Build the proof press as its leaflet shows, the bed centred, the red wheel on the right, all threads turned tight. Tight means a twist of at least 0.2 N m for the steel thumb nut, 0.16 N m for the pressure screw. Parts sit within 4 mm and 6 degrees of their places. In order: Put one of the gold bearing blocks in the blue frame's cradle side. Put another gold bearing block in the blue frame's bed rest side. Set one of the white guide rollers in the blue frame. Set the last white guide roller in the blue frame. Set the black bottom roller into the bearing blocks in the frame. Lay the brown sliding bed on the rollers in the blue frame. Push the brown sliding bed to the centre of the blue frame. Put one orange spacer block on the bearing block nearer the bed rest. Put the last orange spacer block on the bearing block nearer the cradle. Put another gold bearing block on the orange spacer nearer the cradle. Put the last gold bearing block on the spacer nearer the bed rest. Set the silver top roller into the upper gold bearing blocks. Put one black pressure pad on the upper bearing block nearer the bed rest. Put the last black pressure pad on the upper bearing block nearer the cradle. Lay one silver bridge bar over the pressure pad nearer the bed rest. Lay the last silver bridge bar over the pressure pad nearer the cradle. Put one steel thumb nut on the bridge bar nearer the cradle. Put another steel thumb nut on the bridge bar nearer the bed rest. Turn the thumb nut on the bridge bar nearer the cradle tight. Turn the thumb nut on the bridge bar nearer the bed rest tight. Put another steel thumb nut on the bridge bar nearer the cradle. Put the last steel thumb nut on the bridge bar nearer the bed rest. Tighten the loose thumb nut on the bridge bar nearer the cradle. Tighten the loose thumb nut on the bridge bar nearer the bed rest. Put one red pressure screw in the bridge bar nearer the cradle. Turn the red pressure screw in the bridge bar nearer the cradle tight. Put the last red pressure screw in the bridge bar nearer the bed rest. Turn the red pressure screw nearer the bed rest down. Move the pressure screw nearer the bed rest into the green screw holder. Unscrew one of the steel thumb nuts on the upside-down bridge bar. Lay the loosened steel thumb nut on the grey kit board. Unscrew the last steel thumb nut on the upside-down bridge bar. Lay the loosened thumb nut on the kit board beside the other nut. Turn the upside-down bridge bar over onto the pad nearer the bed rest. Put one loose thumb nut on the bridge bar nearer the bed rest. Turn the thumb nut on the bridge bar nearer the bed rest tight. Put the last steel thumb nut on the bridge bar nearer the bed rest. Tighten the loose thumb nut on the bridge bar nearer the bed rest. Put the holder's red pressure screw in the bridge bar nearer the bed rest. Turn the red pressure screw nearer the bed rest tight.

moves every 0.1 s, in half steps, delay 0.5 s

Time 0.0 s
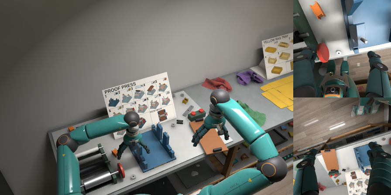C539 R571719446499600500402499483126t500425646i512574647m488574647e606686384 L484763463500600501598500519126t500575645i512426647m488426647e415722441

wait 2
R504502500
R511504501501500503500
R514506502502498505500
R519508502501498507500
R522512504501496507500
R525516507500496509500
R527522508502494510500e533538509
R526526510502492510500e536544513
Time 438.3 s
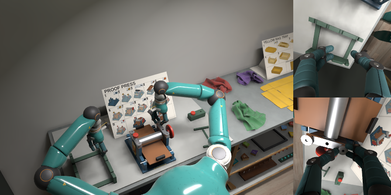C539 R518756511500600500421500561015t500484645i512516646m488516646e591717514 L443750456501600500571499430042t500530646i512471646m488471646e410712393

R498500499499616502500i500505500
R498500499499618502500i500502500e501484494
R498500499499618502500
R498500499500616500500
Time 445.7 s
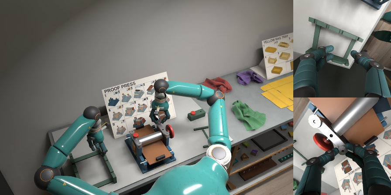C539 R518754511499600499403500524015t500483645i512515646m488515646e590718514 L443750456501600500571499430042t500530646i512471646m488471646e410712393

R545508521500580500500e550492488
R551516524500582500500
R552524525500582500500
R552528525500582500500
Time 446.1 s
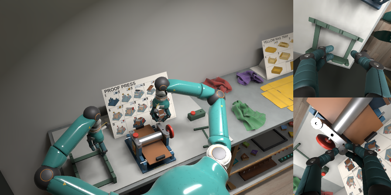C539 R520749511499600500407500537015t500483645i512515646m488515646e590716514 L443750456501600500571499430042t500530646i512471646m488471646e410712393

R551532524500582500500i500490496m500488495
R545536521500580500500
R538540518500580500500e541504484
R533544515500582500500
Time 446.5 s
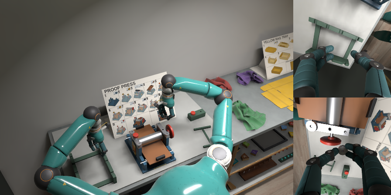C539 R529750516500600500444500583015t500483645i512515646m488515646e600714511 L443750456501600500571499430042t500530646i512471646m488471646e410712393

R527548513499582502500t500514494i500489496m500487495
R522554510499582502500t500517493i500487495m500485494
R516556508500582500500t500519491i500485494m500483493
R513558506500582500500t500520491
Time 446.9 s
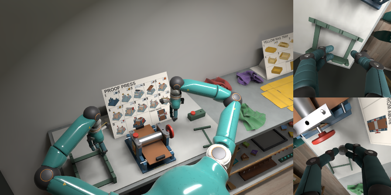C539 R540757521500600500503500600015t500483645i512515646m488515646e611717508 L443750456501600500571499430042t500530646i512471646m488471646e410712393

R507562503500582500500
R504564502502576501500e504510500
R499562502502548501500e502506501
R500554500
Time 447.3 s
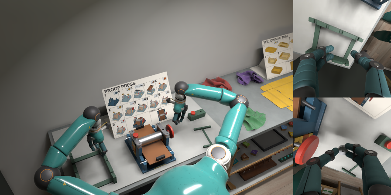C539 R546768524500600499561501579015t500483645i512515646m488515646e618719506 L443750456501600500571499430042t500530646i512471646m488471646e410712393

R500532500500502500500t500513494i500489496m500487495
Rt500512495i500490496m500488495
hold
hold
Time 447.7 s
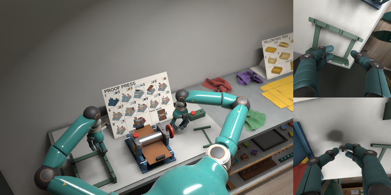C539 R548782525500600500595500530014t500484645i512515646m488515646e621722505 L443750456501600500571499430042t500530646i512471646m488471646e410712393

R500500500t500514494
R500502500t500511496i500492497m500491496
Rt500504499i500497499m500497499
Rt500499500i500501500m500501500
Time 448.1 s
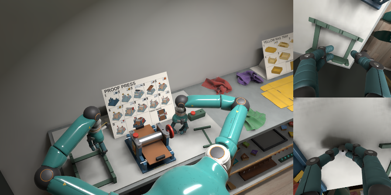C539 R548790525500600500597500523015t500483645i512515646m488515646e620723506 L443750456501600500571499430042t500530646i512471646m488471646e410712393

Rt500498500i500502500m500502500
Rt500497500i500503500m500503500
Rt500496500i500504500m500504500
Rt500493500i500509500m500509500
Rm500507500
